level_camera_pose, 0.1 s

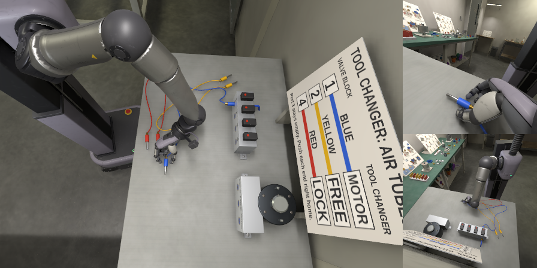R -87 693 159, 0 80 -60, -100 0 0, 14, tips 13 21 105, 13 58 105, 6 37 62, -8 34 56. Base. Camera 705, 5 93 35, 100 -5 0
R478673290500580440400500500014t500500500i500500500m500500500r500500500 B500500500

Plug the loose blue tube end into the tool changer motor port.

R478674289500580441400500500007t499506500i500497501
